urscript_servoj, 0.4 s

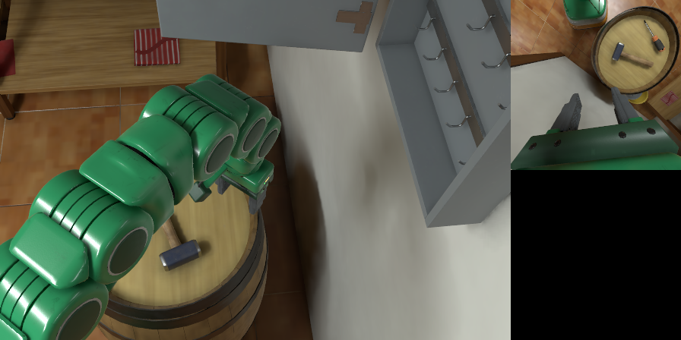R joints -2 4 -3 20 5 28 -2, 569 48 437, 1 0 -100, -8 100 0, 56. Camera 219 -220 1307, 41 28 -87, 62 -78 4
servoj([-0.0336, 0.0734, -0.0452, 0.3567, 0.0889, 0.4954, -0.0292])
rq_move(103)

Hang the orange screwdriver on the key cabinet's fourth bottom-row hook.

servoj([-0.2422, 0.0543, 0.0083, 0.4257, 0.0025, 0.4033, -0.4428])
rq_move(109)
